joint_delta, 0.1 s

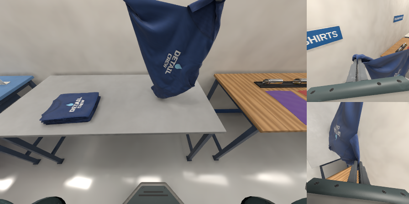R joints 130 32 -86 79 83 -102 -31, 705 -257 1446, 62 -18 -77, 74 -22 64, 6. L joints -45 143 63 76 124 -31 -2, 826 177 1460, 77 -54 -34, -57 -82 -1, 4. Torso joints 707. Base. Head 0 45. Camera 138 0 1434, 70 0 -71, 0 -100 0

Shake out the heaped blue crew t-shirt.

R505496500488501498491499 L500504507489505490495496 T524 B500500500
